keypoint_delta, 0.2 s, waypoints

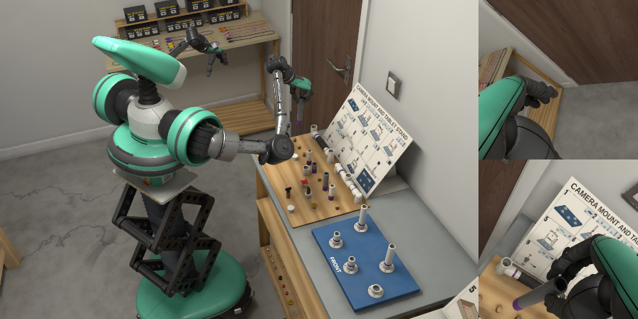R 180 1024 1500, 1 100 1, 96 -1 27, 12, tips 15 34 123, 25 63 125, 6 61 124, -10 41 57, -22 41 52. L -167 991 1740, 0 100 0, -63 0 -77, 96, tips 15 12 123, 21 -106 124, 4 -106 125, -13 -107 122, -28 -104 102. Base. Camera 1298, -5 66 75, 100 7 0

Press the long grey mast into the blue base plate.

R513501442511499503488500496t501514495i498490497m500494498r499501499l500501499 L500499499501501501500501501 B500500500
